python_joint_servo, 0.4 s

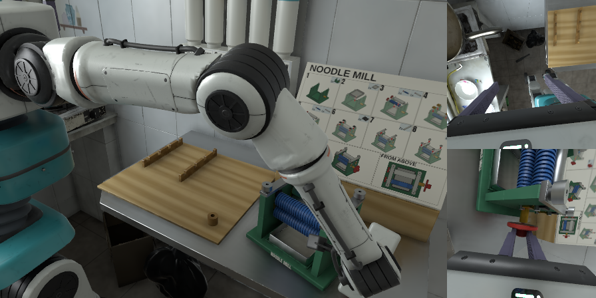R joints -4 98 -73 65 -121 -46 -34, 319 -737 69, 77 -4 -63, 62 -19 77, 27. L joints 132 55 -95 116 -54 105 -115, 331 230 406, 0 0 -100, 0 -100 0, 128. Torso joints 400. Base. Camera -250 -695 578, 77 42 -47, 49 -87 2
right.servo_j([-0.073, 1.710, -1.269, 1.143, -2.112, -0.795, -0.595])
right.gripper.move(0.027)
left.servo_j([2.311, 0.956, -1.661, 2.027, -0.950, 1.836, -2.004])
left.gripper.move(0.128)
torso.move(0.400)
base.move(0.000, 0.000, 0.000)

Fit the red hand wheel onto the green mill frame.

right.servo_j([-0.073, 1.711, -1.270, 1.147, -2.112, -0.797, -0.596])
right.gripper.move(0.048)
left.servo_j([2.310, 0.957, -1.661, 2.027, -0.950, 1.836, -2.005])
base.move(0.000, 0.000, 0.001)
